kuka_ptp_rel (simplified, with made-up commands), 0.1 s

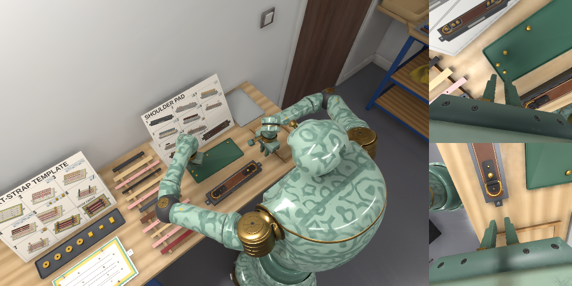R joints 73 40 -86 123 -146 110 138, 363 -134 97, 0 0 -100, 100 -1 0, 18. L joints 76 33 -83 86 104 -99 34, 519 169 77, 2 -4 -100, -76 -65 1, 18. Torso joints 352. Base. Camera -77 474 1277, 44 -32 -84, -62 -78 -3

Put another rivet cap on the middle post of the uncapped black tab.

R: PTP_REL {A1 -0.03, A2 0.91, A3 0.18, A4 0.52, A5 0.17, A6 -0.20, A7 -0.34}
L: PTP_REL {A1 -0.36, A2 -3.53, A3 0.38, A4 -4.67, A5 -0.41, A6 -0.40, A7 -7.46}
